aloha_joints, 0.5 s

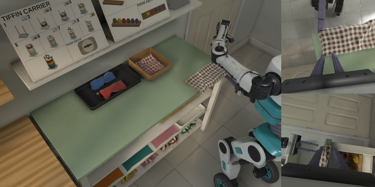R joints 44 10 -112 94 -45 -95 18, 471 23 765, 99 9 -6, -5 -2 -100, 45. L joints 83 6 -79 50 77 -96 62, 588 79 834, -2 5 -100, -34 94 5, 31. Torso joints 292. Base. Camera -494 1046 1942, 63 -24 -74, -35 -94 0
[1.446, 0.107, -1.383, 0.866, 1.338, -1.668, 1.089, 0.24, 0.775, 0.173, -1.948, 1.641, -0.786, -1.666, 0.320, 0.35, 0.292, 0.000, 0.000, 0.000]

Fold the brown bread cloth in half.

[1.446, 0.107, -1.383, 0.865, 1.338, -1.667, 1.088, 0.24, 0.771, 0.164, -1.959, 1.612, -0.839, -1.681, 0.348, 0.14, 0.292, 0.000, 0.000, 0.000]
